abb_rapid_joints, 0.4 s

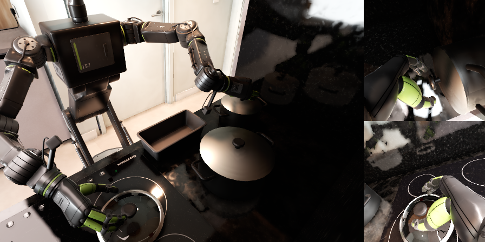R joints 55 38 -36 67 -103 44 -140, 700 -242 1001, 26 78 -57, 95 -31 1, 70, tips 15 4 124, 24 89 125, 6 90 125, -10 40 66, -22 39 60. L joints 100 21 -115 59 46 -100 38, 622 360 1054, -35 79 -50, -91 -41 0, 62, tips 15 -9 124, 24 -85 125, 6 -85 125, -10 -40 66, -21 -39 60. Torso joints 419. Camera 1019 -324 1500, -58 53 -62, 66 75 3
T_ROB_R: MoveAbsJ [54.9,38.4,-36.2,66.8,-103.1,43.8,-139.7], vmax, fine, tool0;
T_ROB_R: g_MoveTo 70.3;
T_ROB_R: Set_thumb [15.1,4.4,124.3];
T_ROB_R: Set_index [23.5,89.4,125.4];
T_ROB_R: Set_middle [5.9,89.9,125.4];
T_ROB_R: Set_ring [-10.2,40.2,65.8];
T_ROB_R: Set_little [-21.6,39.0,59.7];
T_ROB_L: MoveAbsJ [100.3,20.8,-114.7,58.9,46.4,-100.0,37.9], vmax, fine, tool0;
T_ROB_L: g_MoveTo 61.7;
T_ROB_L: Set_thumb [15.2,-8.6,124.4];
T_ROB_L: Set_index [23.6,-85.1,125.4];
T_ROB_L: Set_middle [5.8,-85.5,125.4];
T_ROB_L: Set_ring [-10.2,-39.7,66.0];
T_ROB_L: Set_little [-21.4,-39.0,59.7];
Set_torso [418.7];

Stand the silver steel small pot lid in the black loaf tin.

T_ROB_R: g_MoveTo 70.2;
T_ROB_R: Set_thumb [15.1,3.9,124.3];
T_ROB_R: Set_index [23.5,89.6,125.6];
T_ROB_R: Set_middle [6.0,89.8,125.4];
T_ROB_R: Set_ring [-10.2,40.3,66.3];
T_ROB_R: Set_little [-21.1,38.8,59.6];
T_ROB_L: MoveAbsJ [99.1,21.8,-114.7,59.7,45.7,-99.7,39.6], vmax, fine, tool0;
T_ROB_L: g_MoveTo 50.6;
T_ROB_L: Set_thumb [15.2,-17.7,123.9];
T_ROB_L: Set_index [23.5,-78.8,125.4];
T_ROB_L: Set_middle [5.8,-79.0,124.9];
T_ROB_L: Set_ring [-10.2,-40.7,65.5];
T_ROB_L: Set_little [-21.1,-38.8,59.6];
